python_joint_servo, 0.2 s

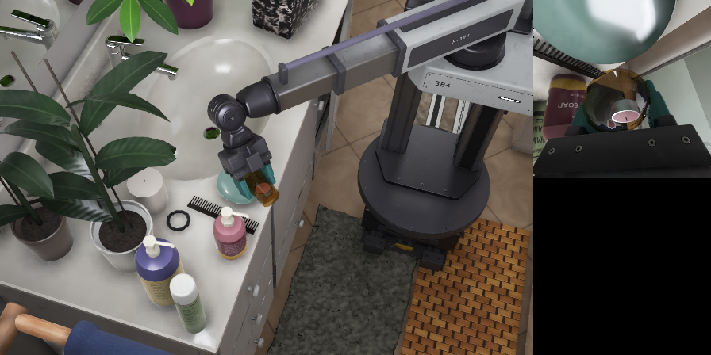R joints 45 121 121 31 -95 81, 557 -379 75, 30 43 -85, -82 57 0, 53. Torso joints 541. Base. Camera 1242 -103 1257, -51 -19 -84, -31 95 -2
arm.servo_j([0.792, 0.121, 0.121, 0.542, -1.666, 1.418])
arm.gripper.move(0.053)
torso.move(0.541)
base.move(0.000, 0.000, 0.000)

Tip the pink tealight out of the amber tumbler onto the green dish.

arm.servo_j([0.781, 0.121, 0.121, 0.505, -1.655, 1.423])
arm.gripper.move(0.043)
